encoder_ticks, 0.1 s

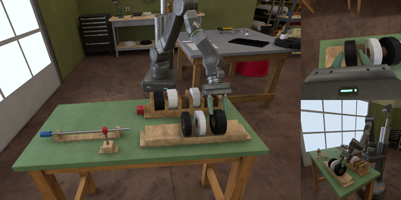R joints -39 48 76 -35 26 53, 671 359 125, 58 15 -80, 25 -97 0, 49. Torso joints 409. Base. Camera 1356 231 580, -83 -21 -51, -21 98 -5
1600,2591,2915,1645,2343,2650,49,409,0,0,2048

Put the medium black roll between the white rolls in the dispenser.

1602,2600,2912,1639,2336,2655,49,409,0,0,2048
